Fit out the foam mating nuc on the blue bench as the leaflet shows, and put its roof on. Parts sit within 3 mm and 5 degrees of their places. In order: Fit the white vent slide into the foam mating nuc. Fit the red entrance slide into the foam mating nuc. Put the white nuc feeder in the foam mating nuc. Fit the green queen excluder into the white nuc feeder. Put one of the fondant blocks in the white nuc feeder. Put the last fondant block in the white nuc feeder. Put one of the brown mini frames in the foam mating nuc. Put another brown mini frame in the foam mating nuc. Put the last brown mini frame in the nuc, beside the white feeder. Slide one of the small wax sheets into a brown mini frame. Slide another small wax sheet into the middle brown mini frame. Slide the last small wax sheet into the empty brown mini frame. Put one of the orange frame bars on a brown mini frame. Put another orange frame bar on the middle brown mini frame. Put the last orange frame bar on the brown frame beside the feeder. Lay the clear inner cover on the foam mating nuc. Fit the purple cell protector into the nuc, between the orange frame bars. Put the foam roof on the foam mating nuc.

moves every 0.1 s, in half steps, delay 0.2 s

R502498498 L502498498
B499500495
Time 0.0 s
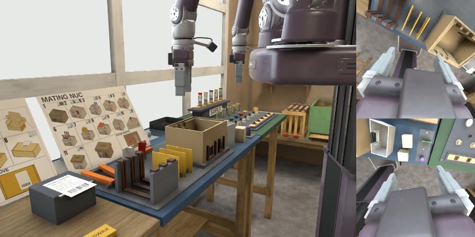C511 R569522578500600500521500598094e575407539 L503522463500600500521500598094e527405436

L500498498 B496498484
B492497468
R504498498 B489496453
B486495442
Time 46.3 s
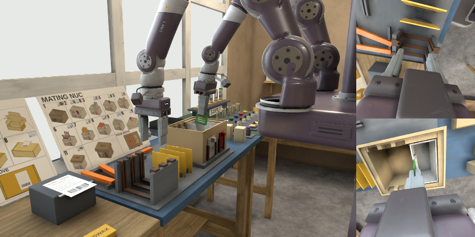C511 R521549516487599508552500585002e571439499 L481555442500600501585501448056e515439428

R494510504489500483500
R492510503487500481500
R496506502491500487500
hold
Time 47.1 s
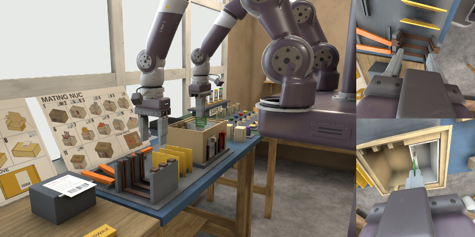C511 R520552516500600499553501585002e565444503 L481555442500600501585501448056e515439428

R502538500
R504538500
R504528500
R502514500
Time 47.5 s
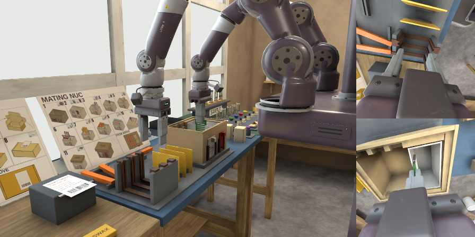C511 R519558516500600499553501585002e563447503 L481555442500600501585501448056e515439428

hold
R502500500
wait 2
R502498498500500500512
hold
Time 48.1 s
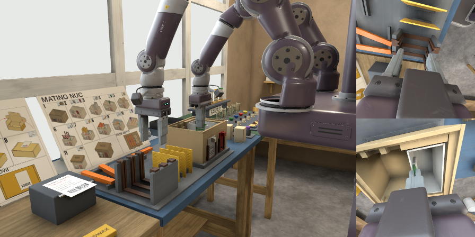C511 R520562516500600499553501585002e561450504 L481555442500600501585501448056e515439428

hold
hold
R502496500
R502476500
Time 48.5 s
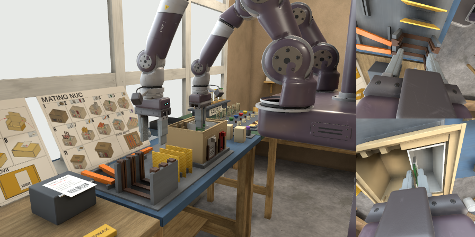C511 R520562516500600499553501585014e561450504 L481555442500600501585501448056e515439428

R506456502
R519456513
R536470528500498500500
R557486548500496500500
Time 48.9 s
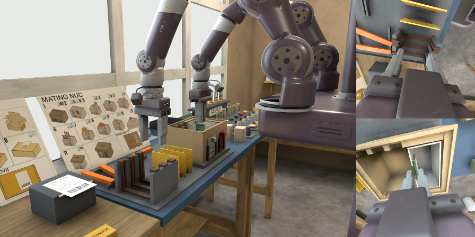C511 R520556517500600499553501585014e563447503 L481555442500600501585501448056e515439428

R576496563500496500540
R586500570500496500540
R587500572502496498540
R587500572502494498528
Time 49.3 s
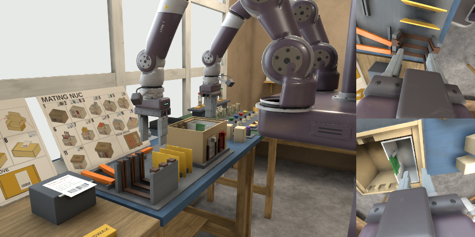C511 R533553528499600499550501586044e571441508 L481555442500600501585501448056e515439428

R587502572502494498500
R585502572502496498500
R586502570502496498500
R584506568502494498500
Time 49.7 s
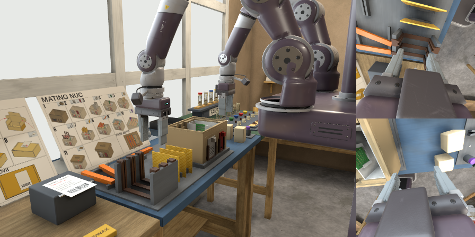C511 R553554546499600499547501588083e583439519 L481555442500600501585501448056e515439428

R574512561
R551530541502498498500
R527544520
R510532507
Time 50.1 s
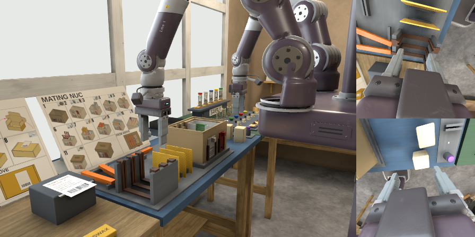C511 R567556558499600500544501590083e589440526 L481555442500600501585501448056e515439428

hold
R502500498500500500500
hold
hold
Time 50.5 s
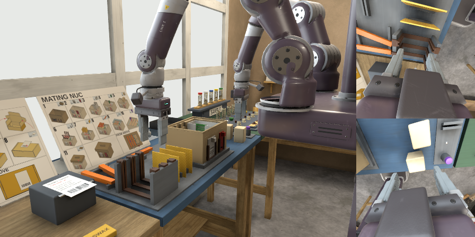C511 R569561560500600500544500590083e589444530 L481555442500600501585501448056e515439428

R502520500502500500490
R502542502
R502548502
R502544500
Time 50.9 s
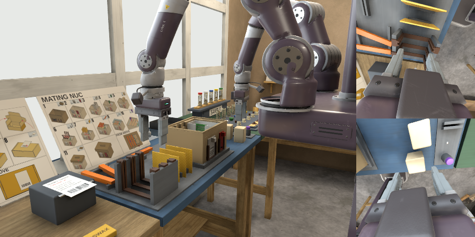C511 R570565560500600500544500590073e589445531 L481555442500600501585501448056e515439428

R502538498
R502530498
R502516498
hold
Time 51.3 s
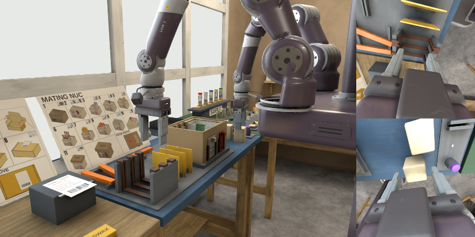C511 R570575560500600500544500590073e585454536 L481555442500600501585501448056e515439428

hold
R502498498500500500460
R502498498500500500460
R500498500500500500460
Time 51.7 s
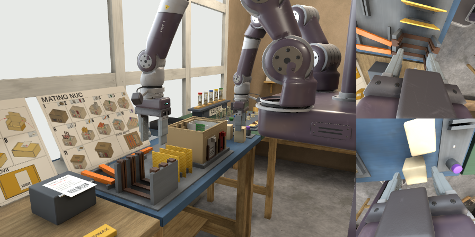C511 R570576560500600500544500590071e585454537 L481555442500600501585501448056e515439428

R500498500500500500490
R500498500500500500490
R502498498500500500490
hold
hold
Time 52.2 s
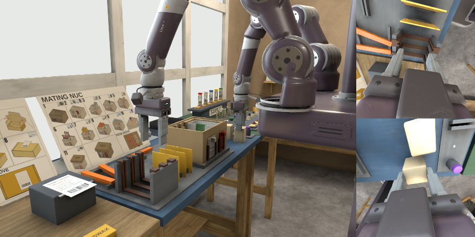C511 R570576560500600500544500590052e585454537 L481555442500600501585501448056e515439428

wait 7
R500474496500496500500
R500450496500490500500
R498436496500480502500
R496430494498470502500
R493430489498464500500
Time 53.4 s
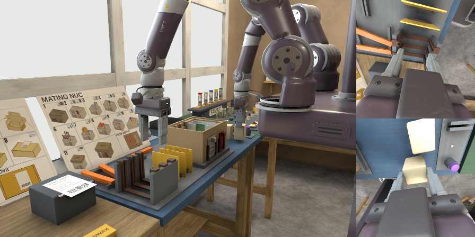C511 R570571560500600500541500591052e587450534 L481555442500600501585501448056e515439428

R487436487498462500500
R481442481498462500500
R475448476498462500500
R470454470498462500500
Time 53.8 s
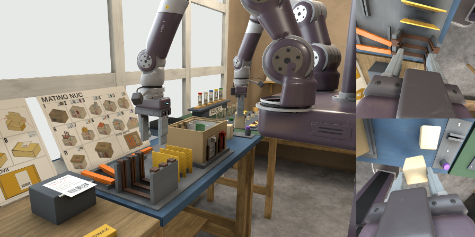C511 R568557558500600499517501599052e590441527 L481555442500600501585501448056e515439428

R466458466498462500500
R460464461500464500500
R457470457498464500500
R451472453498462500500
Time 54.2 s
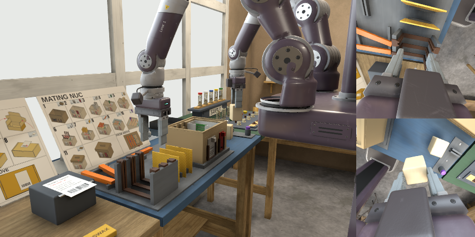C511 R562547552501600498488502599052e590435520 L481555442500600501585501448056e515439428

R447476450498462500500
R447478448498464500500
R447478446498464502500
R447478448498462502500
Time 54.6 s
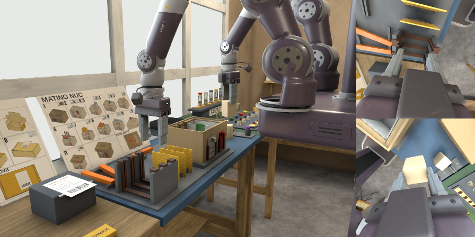C511 R550541541503600498458503591052e585432511 L481555442500600501585501448056e515439428

R447478448498462500500
R447478448498462500500
R447480448498464500500
R453486455498466500500
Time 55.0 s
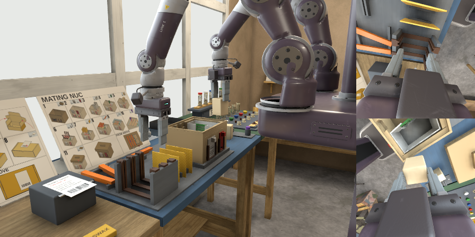C511 R538536530504600498435504576052e581432505 L481555442500600501585501448056e515439428

R462496461498468502500
R477512476498474502500
R491526489498482500500
R500520498
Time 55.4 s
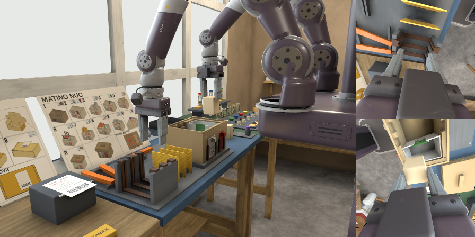C511 R529535520504600498418505557052e576434502 L481555442500600501585501448056e515439428

R502506500
hold
hold
R502508500
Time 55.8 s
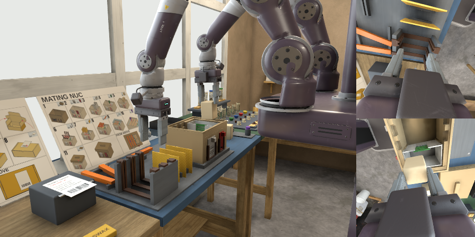C511 R528539520505600497415505553052e575435503 L481555442500600501585501448056e515439428

R504522502502498502500
R504526502500498500500
R502524500498500496500
R500532500495500492500
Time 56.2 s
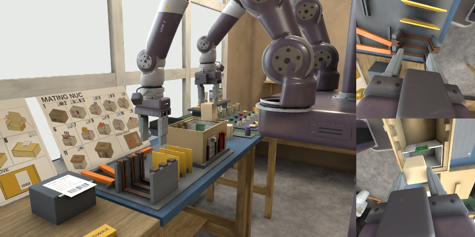C511 R528542520504600498415505552052e573437503 L481555442500600501585501448056e515439428

R498542502493500489500
R498554504491500487500
R500560502491500485500
R500552500495500492500
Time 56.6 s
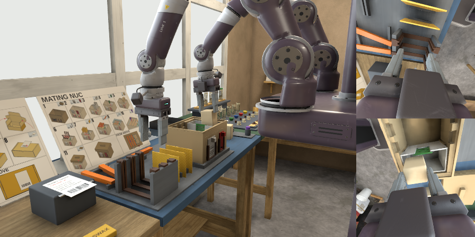C511 R528550521512599494415513552052e565445507 L481555442500600501585501448056e515439428

R502534500498500498500
R502514500
R502502498
hold
